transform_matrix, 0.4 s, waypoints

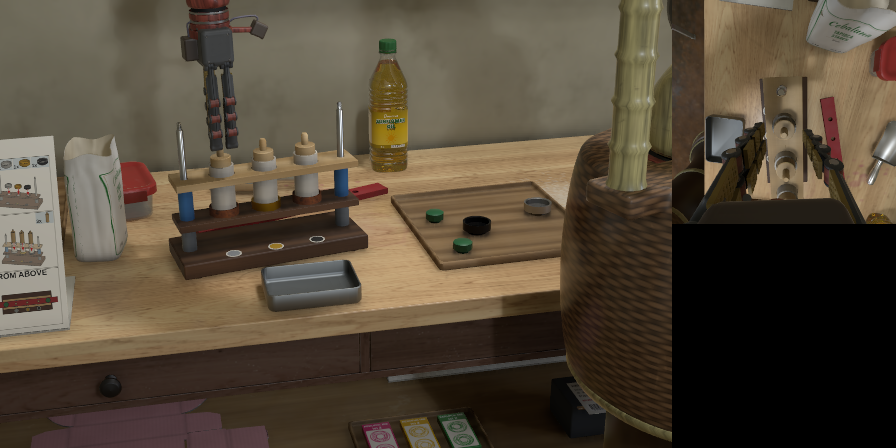R 654 457 232, -1 0 -100, 99 -12 -1, 53. Camera -885 1020 742, 82 -42 -39, -46 -89 -3
matrix: 0.122 0.993 -0.010 0.654 0.993 -0.122 -0.004 0.457 -0.005 -0.009 -1.000 0.232; gripper: 0.053

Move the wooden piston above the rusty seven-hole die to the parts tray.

matrix: 0.122 0.993 -0.009 0.654 0.993 -0.122 -0.004 0.457 -0.005 -0.008 -1.000 0.197
